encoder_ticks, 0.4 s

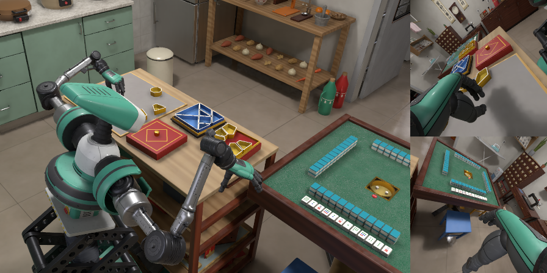R joints 128 95 -59 112 -94 108 -148, 393 -450 263, 1 0 -100, 94 -33 1, 96, tips 15 -12 123, 21 106 124, 4 106 125, -13 107 122, -28 104 102. L joints 97 103 -71 78 140 -95 -83, 386 547 86, 10 -20 -97, -43 87 -22, 14, tips 15 -32 124, 24 -61 126, 6 -61 125, -10 -40 66, -21 -39 59. Torso joints 127. Base. Camera -303 -1211 1194, 47 66 -58, 84 -55 6
3503,3126,1373,3327,984,3273,361,96,15,-12,123,21,106,124,4,106,125,-13,107,122,-28,104,102,3148,3222,1237,2931,3642,969,1109,14,15,-32,124,24,-61,126,6,-61,125,-10,-40,66,-21,-39,59,127,0,0,2048

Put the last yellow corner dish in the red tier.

3505,3121,1376,3330,984,3278,367,96,15,-12,123,21,106,124,4,106,125,-13,107,122,-28,104,102,3147,3219,1234,2921,3642,966,1102,14,15,-32,124,24,-61,126,6,-61,125,-10,-40,66,-21,-39,59,127,-2,-80,1976
